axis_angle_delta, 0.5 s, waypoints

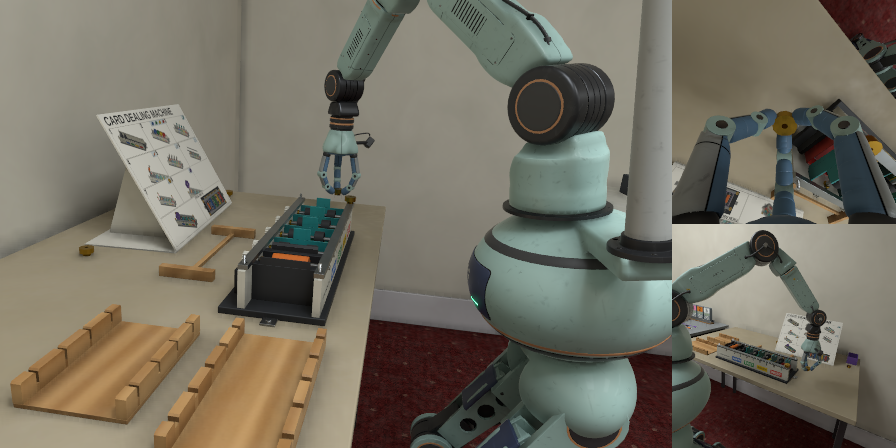R 353 -404 95, -1 -1 -100, -18 98 -1, 20, tips 0 -18 145, 16 9 146, -15 9 145. Base. Camera 222 853 368, 10 -96 -28, -99 -12 7

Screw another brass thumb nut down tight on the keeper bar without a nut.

position: 6.8 8.2 3.2; rotation: -0.01 0.05 1.00 9.3; gripper: 0.4; thumb: 0.0 1.3 -0.6; index: -1.8 -1.0 -1.0; middle: 1.7 -0.8 -0.9
base: 0.0 0.0 0.0
